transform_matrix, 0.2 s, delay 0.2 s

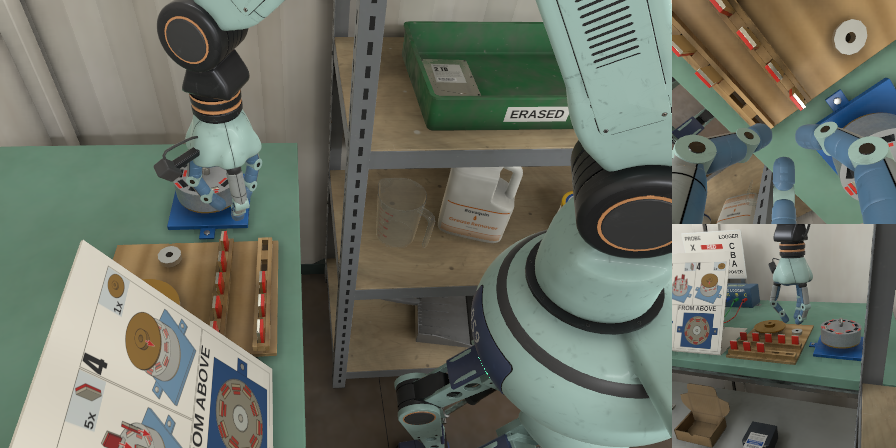R 425 -145 100, -1 2 -100, 36 -93 -2, 22, tips 0 -19 147, 16 10 147, -17 10 146. Base. Camera 336 367 584, -8 -69 -72, -100 8 4
matrix: 0.934 0.356 -0.007 0.425 0.356 -0.934 0.023 -0.145 0.002 -0.024 -1.000 0.100; gripper: 0.022; thumb: 0.000 -0.019 0.147; index: 0.016 0.010 0.147; middle: -0.017 0.010 0.146
base: 0.000 0.000 0.000

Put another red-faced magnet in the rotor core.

matrix: 0.588 0.809 -0.001 0.390 0.809 -0.588 0.001 -0.076 0.000 -0.002 -1.000 0.073; gripper: 0.023
